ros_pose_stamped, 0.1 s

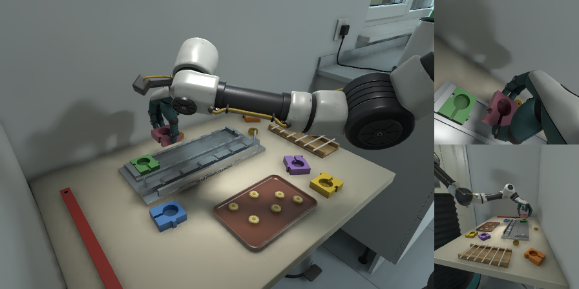R 557 -494 93, 4 -6 -100, 60 -80 7, 52, tips 15 12 124, 23 78 125, 6 79 125, -10 42 56, -22 42 51. Base. Camera 449 99 425, -3 -85 -53, -100 2 2
pose: {position: {x: 0.5569, y: -0.4937, z: 0.0926}, orientation: {x: 0.948, y: 0.317, z: 0.008, w: 0.033}}
gripper: {position: 0.0520}
thumb: {thumb_x: 0.0151, thumb_y: 0.0116, thumb_z: 0.1244}
index: {index_x: 0.0235, index_y: 0.0785, index_z: 0.1253}
middle: {middle_x: 0.0059, middle_y: 0.0787, middle_z: 0.1252}
ring: {ring_x: -0.0099, ring_y: 0.0420, ring_z: 0.0561}
little: {little_x: -0.0217, little_y: 0.0416, little_z: 0.0511}
base: {forward: 0.0000, left: 0.0000, turn_left: 0.000}

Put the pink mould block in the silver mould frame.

pose: {position: {x: 0.5554, y: -0.4937, z: 0.0935}, orientation: {x: 0.948, y: 0.317, z: 0.010, w: 0.033}}
gripper: {position: 0.0371}
thumb: {thumb_x: 0.0164, thumb_y: 0.0348, thumb_z: 0.1206}
index: {index_x: 0.0226, index_y: 0.0676, index_z: 0.1241}
middle: {middle_x: 0.0062, middle_y: 0.0665, middle_z: 0.1223}
ring: {ring_x: -0.0102, ring_y: 0.0418, ring_z: 0.0564}
little: {little_x: -0.0210, little_y: 0.0408, little_z: 0.0518}
base: {forward: 0.0040, left: 0.0009, turn_left: 0.023}
